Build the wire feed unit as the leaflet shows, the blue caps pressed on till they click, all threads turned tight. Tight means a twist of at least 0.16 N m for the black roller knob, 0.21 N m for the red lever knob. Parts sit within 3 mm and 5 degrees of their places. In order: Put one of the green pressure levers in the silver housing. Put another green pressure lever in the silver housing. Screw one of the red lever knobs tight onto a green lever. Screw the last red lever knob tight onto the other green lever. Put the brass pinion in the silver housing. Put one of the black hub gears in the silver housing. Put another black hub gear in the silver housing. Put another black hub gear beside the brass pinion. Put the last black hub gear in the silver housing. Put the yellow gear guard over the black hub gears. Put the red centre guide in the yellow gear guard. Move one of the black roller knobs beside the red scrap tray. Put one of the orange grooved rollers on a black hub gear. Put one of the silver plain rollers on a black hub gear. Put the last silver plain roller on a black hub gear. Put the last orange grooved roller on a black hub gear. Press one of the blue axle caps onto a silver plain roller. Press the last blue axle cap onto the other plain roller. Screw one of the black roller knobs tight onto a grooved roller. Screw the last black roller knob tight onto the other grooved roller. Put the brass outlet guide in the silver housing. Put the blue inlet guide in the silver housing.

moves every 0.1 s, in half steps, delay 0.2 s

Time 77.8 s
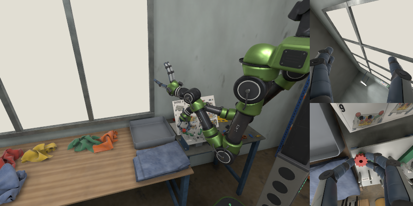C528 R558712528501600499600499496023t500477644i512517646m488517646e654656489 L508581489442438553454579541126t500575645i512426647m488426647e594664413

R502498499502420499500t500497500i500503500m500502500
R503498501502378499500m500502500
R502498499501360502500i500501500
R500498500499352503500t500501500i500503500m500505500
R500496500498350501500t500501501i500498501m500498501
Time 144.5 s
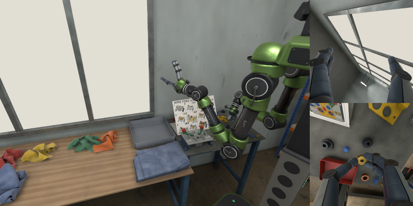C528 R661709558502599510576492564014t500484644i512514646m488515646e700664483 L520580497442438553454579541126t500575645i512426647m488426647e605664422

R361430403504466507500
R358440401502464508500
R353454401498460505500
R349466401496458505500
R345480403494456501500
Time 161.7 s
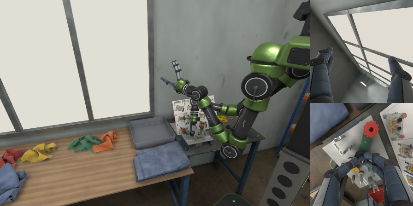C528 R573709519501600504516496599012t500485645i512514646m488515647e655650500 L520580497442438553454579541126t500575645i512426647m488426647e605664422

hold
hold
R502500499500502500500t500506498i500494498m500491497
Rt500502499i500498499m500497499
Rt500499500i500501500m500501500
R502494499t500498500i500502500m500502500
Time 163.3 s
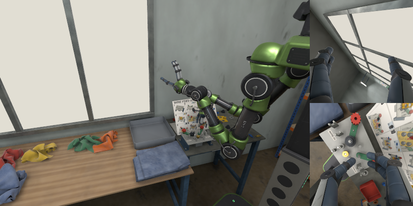C528 R592693528479596517509484598026t500478645i512521646m488522646e681661493 L520580497442438553454579541126t500575645i512426647m488426647e605664422

R662480576579428508500
R653482580583420490500
R643484588578412473500
R632486593573410457500
R622490603562408442500
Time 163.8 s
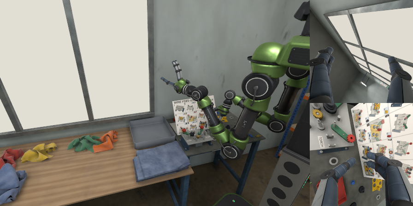C528 R623689543454576545473439575026t500478645i512521646m488521646e706664476 L520580497442438553454579541126t500575645i512426647m488426647e605664422

R615492611551410430500
R608494624534414419500
R605496635520420413500
R598498648502432413500
R591498656486442417500
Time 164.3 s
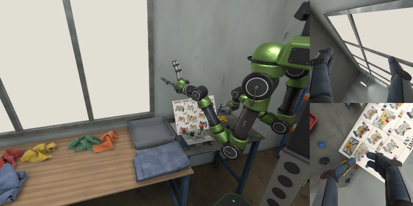C528 R646687564456579544418445517026t500478645i512521646m488521646e702664479 L520580497442438553454579541126t500575645i512426647m488426647e605664422

R581500663471456427500
R572502668461468439500
R563504663455482453500
R558502657456490467500
R558502653466482477500
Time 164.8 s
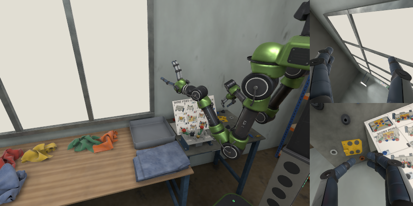C528 R663688594488597519401490488026t500478645i512521646m488521646e687658511 L520580498442438553454579541126t500575645i512426647m488426647e605664422

R559502656479468486500
R559504656492454493500
R558506653498448496500
R551504631502452499500
R540504606503462501500
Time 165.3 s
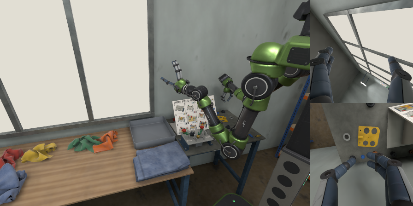C528 R675689624499600498404499471026t500478645i512521646m488521646e684642539 L520580498442438553454579541126t500575645i512426647m488426647e605664421

R528502575504472500500
R519500549504480500500
R511500526
R506498511
hold
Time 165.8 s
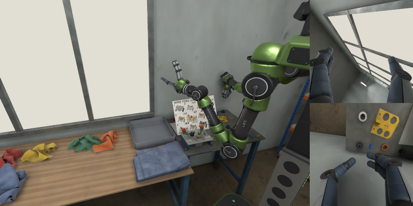C528 R683690642500600499413499450026t500478645i512521646m488521646e686633549 L520580498442438553454579541126t500575645i512426647m488426647e605664421

hold
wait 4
R498496496
hold
hold
R500502496 L501502497
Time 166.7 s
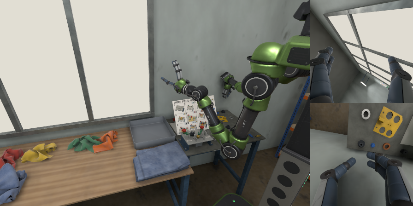C528 R683690643500600500414500449026t500478645i512521646m488521646e686632549 L520580498442438553454579541126t500575645i512426647m488426647e605664421

R501512497e497508504 L501512497e498514501
R501528497e497524504 L501530497e498530501
R501544497e498540505 L500548496e500546500
R501560497e497548504 L500562496e504554495
R501564497e497550504 L500564496e506556495
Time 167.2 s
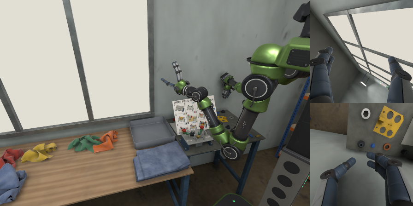C528 R683694643500600500414500449026t500478645i512521646m488521646e686636550 L521584498442438553454579541126t500575645i512426647m488426647e606667421

R501562497e497550504 L501562497e504556498
R501556497500500500500e497552504 L501556497e500556500
R501552497e497552504 L501554497e497556504
R501552497e497552504 L501556497e496556502
R499554498e499554503 L500556496e498556501
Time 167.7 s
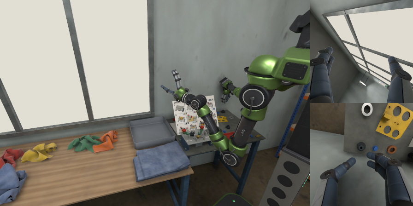C528 R683706643500600499414500449026t500478645i512521646m488521646e686646550 L521596498442438553454579541126t500575645i512426647m488426647e607678420

R499554498e499554503 L500556496e498556501
R500554496e499554503 L500554496e496556502
R500548496e498554501 L501550497e494556505
R500538496e498552501 L501538497e488552511
Re499534503 L501524497e488536511
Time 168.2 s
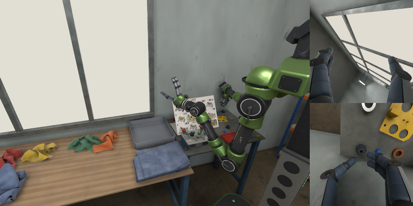C528 R683718643500600499414500449026t500478645i512521646m488521646e686658550 L520608498442438553454579541126t500575645i512426647m488426647e606690420

hold
hold
L500500496
hold
hold
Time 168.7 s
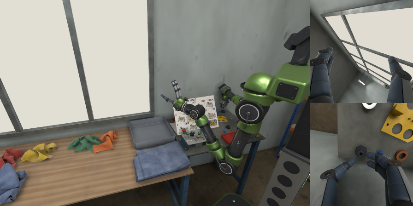C528 R683720643500600499414500449026t500478645i512521646m488521646e686663550 L521611498442438553454579541126t500575645i512426647m488426647e605694421

hold
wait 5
R501516497
R501534497
R501548497502500499500
R502548499
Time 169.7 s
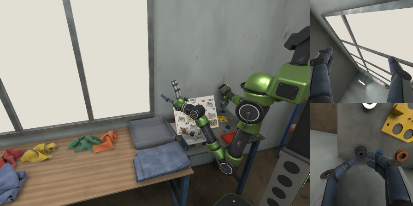C528 R683722643500600499414500449026t500478645i512521646m488521646e686662550 L520611497442438553454579541126t500575645i512426647m488426647e605694421

R501538497
R501526497t500504500i500496500m500497500
R501514497t500505500i500495500m500491500
R501506497500502500500t500505500m500496500
Rt500501500i500495500m500495500
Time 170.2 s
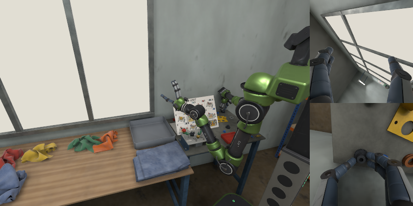C528 R683730643500600500414500449020t500481645i512518647m488518646e686662550 L520611498442438553454579541126t500575645i512426647m488426647e605694421

R501498497500500500500t500499500i500495500m500496500
Rt500502500i500499500m500499500
R501498497t500507498i500498499m500497499
Rt500512496i500495498m500495498
Rt500511495i500493497m500493497
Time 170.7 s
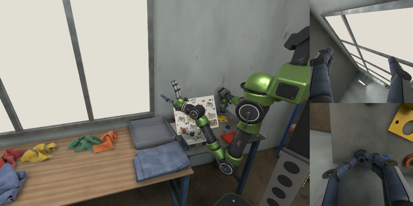C528 R683730643500600500414500449014t500483645i512515647m488514647e686662550 L520611498442438553454579541126t500575645i512426647m488426647e605694421

Rt500511496i500492497m500492497
Rm500491497
R501496497t500509497i500491497 L501496497
R501488497e499488503 L501490497e498490501
R501478497e499476503 L501478497e498480501
R499464498e499462503 L501466497e500466500
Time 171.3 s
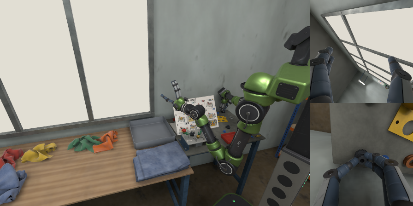C528 R683730643500600500414500449013t500485645i512514646m488514647e686662550 L520610498442438553454579541126t500575645i512426647m488426647e605694422

R499450498e499452503 L500454496e498454501
R501438497e498446501 L500442496e494448505
R501430497e498444501 L500434496e489444508
R500432496e498444501 L501436497e490444507
R501436497e498442501 L501440497e494444505
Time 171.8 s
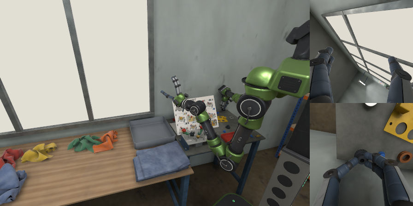C528 R683721643500600500414500449013t500485645i512514646m488514647e686654550 L520601498442438553454579541126t500575645i512426647m488426647e604686422

R500440496e499442503 L501442497e496444502
R501440497e499440503 L500442496e498444501
R501442497e499440503 L500444496e500444500
R501442497e499440503 L500444496e498444501
R501444497e497440504 L500446496e500444500
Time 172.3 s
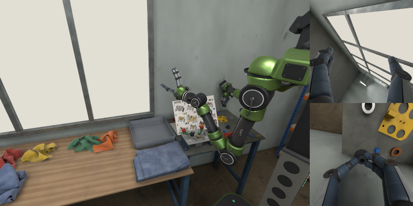C528 R683709643500600500414500449013t500485645i512514646m488514647e686643550 L520589498442438553454579541126t500575645i512426647m488426647e604675423

R501440497e499440503 L501442497e496444502
R499442498e497440504 L501444497e498444501
R499442498e497440504 L501446497e498444501
R500442496e499442503 L500444496e498444501
R500440496e499442503 L500444496e498444501
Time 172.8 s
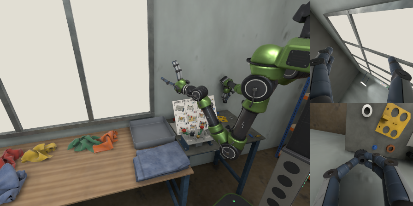C528 R683698643500600500414500449013t500485645i512514646m488514647e686632550 L521578498442438553454579541126t500575645i512426647m488426647e604664423

R500442496e499440503 L500444496e500444500
R501440497e499440503 L500442496e498444501
R501442497e497440504 L500444496e498444501
R501442497e499440503 L500444496e498444501
R501442497e499440503 L501444497e498444501
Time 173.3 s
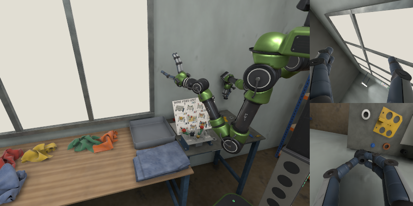C528 R683687643500600500414500449013t500485645i512514646m488514647e686621550 L520567498442438553454579541126t500575645i512426647m488426647e604653423

R500442496e499440503 L501444497e498444501
R500442496e497440504 L501444497e500444500
R500446496e497438504 L500450496e504444498
R501456497e498438505 L500458496e508446494
R501468497e498452505 L500472496e506460495
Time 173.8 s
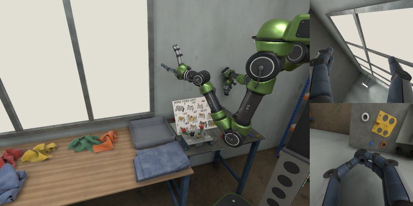C528 R683677643500600500414500449013t500485645i512514646m488514647e686610550 L521557498442438553454579541126t500575645i512426647m488426647e604642422

R501480497 L500484496
hold
hold
hold
hold
